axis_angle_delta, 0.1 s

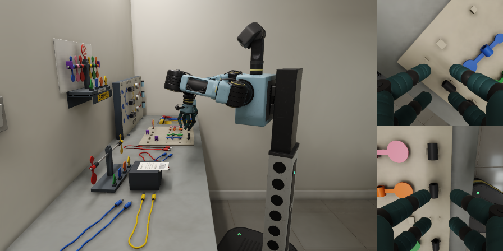R 547 -221 99, 0 0 -100, -87 -49 0, 20, tips 19 -18 131, 19 18 131, -19 18 131, -19 -19 131. L 446 15 99, 7 8 -99, 95 -30 5, 19, tips 19 18 131, 19 -18 131, -19 -18 131, -19 18 131. Base. Camera -303 1291 470, 48 -84 -24, -87 -50 0

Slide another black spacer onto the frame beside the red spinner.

right position: 0.0 0.1 -0.2; rotation: -0.81 -0.59 0.04 0.1; gripper: 2.0; thumb: 0.0 0.0 0.0; index: 0.0 0.0 0.0; middle: 0.0 0.0 0.0; ring: 0.0 0.0 0.0
left position: -0.1 0.1 0.0; rotation: -0.07 -0.04 1.00 0.5; gripper: 2.0; thumb: 0.0 0.0 0.0; index: 0.0 0.0 0.0; middle: 0.0 0.0 0.0; ring: 0.0 0.0 0.0
